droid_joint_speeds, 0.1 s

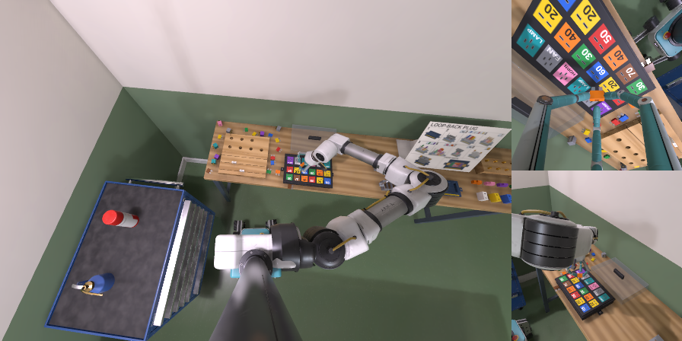R joints 101 68 -126 109 -99 49 120, 477 -286 90, 23 13 -96, -22 97 8, 27, tips 0 -22 199, 19 12 200, -14 8 198. Torso joints 490. Base. Camera 33 -11 1133, 36 0 -93, -1 -100 -1

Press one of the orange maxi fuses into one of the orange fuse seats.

[-0.06, 0.75, 0.16, 0.33, -0.73, 0.04, 1.52, 0.93, 0.000, 0.000, 0.000, 0.000, 0.000, 0.000, 0.000, 0.000, 0.000, 0.002, 0.000, 0.000, 0.00]
